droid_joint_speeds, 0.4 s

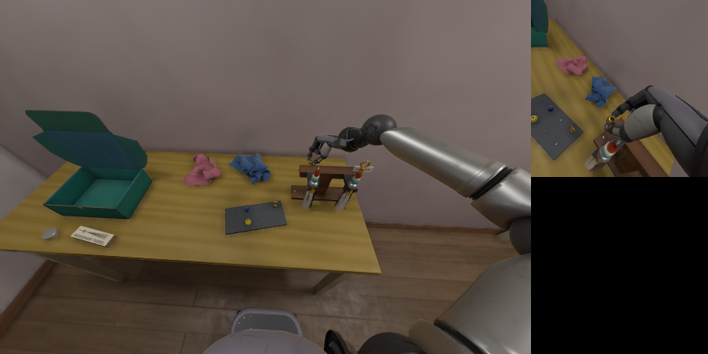R joints 119 57 63 95 -58 -45 12, 545 -127 300, -16 38 -91, 92 38 0, 4, tips 13 27 104, 14 49 105, 6 38 53, -8 36 47. Torso joints 844. Base. Camera 128 1 694, 65 3 -76, 5 -100 0

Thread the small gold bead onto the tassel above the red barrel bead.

[-0.07, 0.10, 0.10, -0.15, 0.05, -0.16, -0.21, 1.00, 0.000, 0.000, 0.000, 0.000, 0.000, 0.000, 0.000, 0.000, 0.000, 0.000, 0.000, 0.000, -0.001, 0.000, 0.000, 0.000]
